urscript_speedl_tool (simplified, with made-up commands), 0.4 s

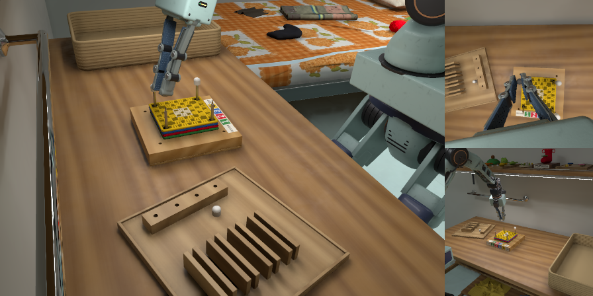R -99 298 639, -27 94 -22, -63 0 78, 14. Camera 459, 2 57 82, 100 -3 0

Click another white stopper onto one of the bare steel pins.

speedl(in_tool([-0.022, 0.025, 0.018, 0.00, 0.00, 0.00]), a=5)
rq_move(255)
